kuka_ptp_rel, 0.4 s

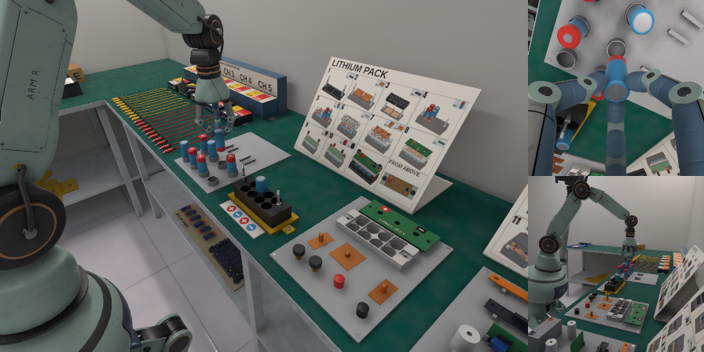R joints -25 16 98 -6 56 29, 427 203 126, 0 0 -100, 100 -2 0, 22, tips 0 -19 147, 16 10 146, -17 10 147. Torso joints 179. Base. Camera 73 -491 490, 48 67 -57, 79 -62 -5

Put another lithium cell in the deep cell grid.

PTP_REL {A1 7.53, A2 -7.79, A3 5.14, A4 1.59, A5 1.88, A6 -8.44}
GRIP(7.0)
SET_thumb({thumb_x 0.0, thumb_y 2.2, thumb_z -0.5})
SET_index({index_x -2.1, index_y -1.0, index_z -0.4})
SET_middle({middle_x 2.6, middle_y -1.8, middle_z -1.4})
